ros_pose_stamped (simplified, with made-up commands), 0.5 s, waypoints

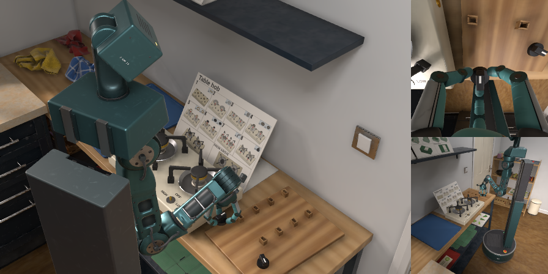R 335 -107 114, 0 0 -100, -77 -63 0, 33, tips 0 -24 152, 22 13 152, -22 12 152. Base. Camera -655 -604 1343, 68 38 -63, 49 -87 0
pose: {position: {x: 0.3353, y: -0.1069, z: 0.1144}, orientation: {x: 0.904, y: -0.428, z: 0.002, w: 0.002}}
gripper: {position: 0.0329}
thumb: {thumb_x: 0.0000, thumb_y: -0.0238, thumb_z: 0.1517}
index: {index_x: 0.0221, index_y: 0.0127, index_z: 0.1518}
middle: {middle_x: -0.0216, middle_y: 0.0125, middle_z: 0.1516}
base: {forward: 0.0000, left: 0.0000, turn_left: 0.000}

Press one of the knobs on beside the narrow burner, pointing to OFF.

pose: {position: {x: 0.3357, y: 0.0302, z: 0.1228}, orientation: {x: 0.898, y: -0.439, z: 0.001, w: 0.000}}
gripper: {position: 0.0181}
thumb: {thumb_x: 0.0000, thumb_y: -0.0143, thumb_z: 0.1478}
index: {index_x: 0.0084, index_y: 0.0047, index_z: 0.1459}
middle: {middle_x: -0.0087, middle_y: 0.0051, middle_z: 0.1455}
